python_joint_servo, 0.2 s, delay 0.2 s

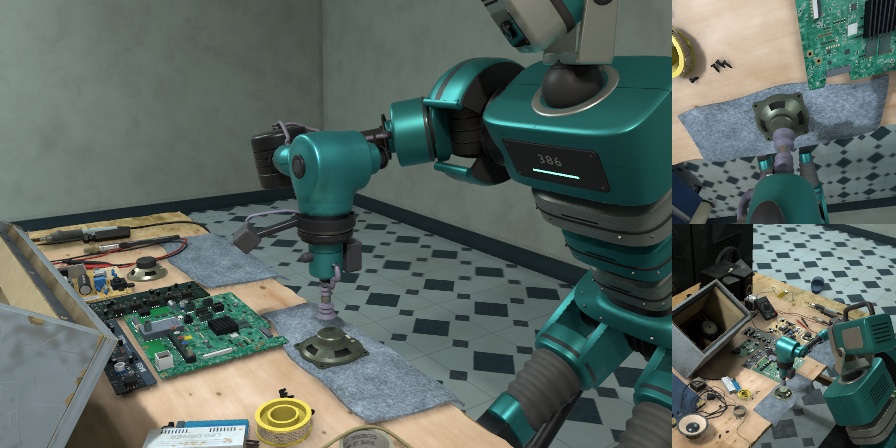R joints 112 40 -79 132 82 -98 91, 414 -85 750, 0 0 -100, 0 -100 0, 40. Torso joints 248. Camera 730 459 1040, -50 -82 -27, -85 52 -1
arm.servo_j([1.947, 0.690, -1.384, 2.299, 1.439, -1.717, 1.584])
arm.gripper.move(0.040)
torso.move(0.248)

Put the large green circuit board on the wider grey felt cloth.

arm.servo_j([1.997, 0.779, -1.311, 2.116, 1.506, -1.745, 1.316])
